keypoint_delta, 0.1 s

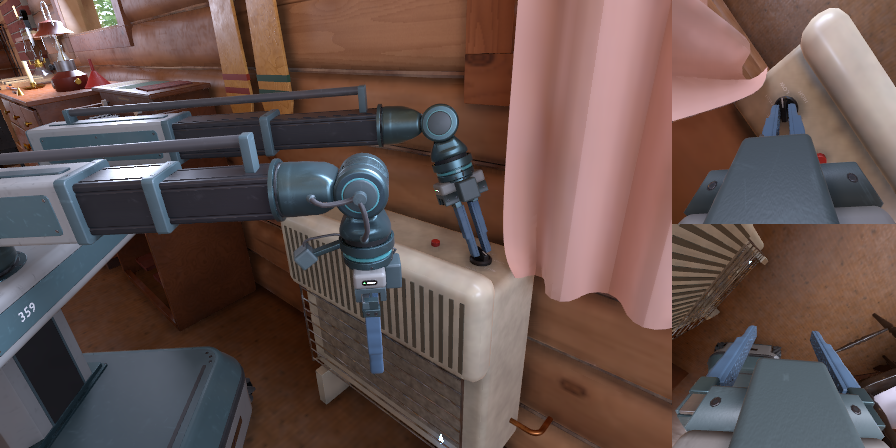R 11 419 470, 0 100 0, -4 0 -100, 80. L 221 404 675, 25 93 -25, -96 20 -21, 12. Camera 1032, -5 44 90, 99 11 0

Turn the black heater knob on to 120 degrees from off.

R500500500 L501500500478505497524494506
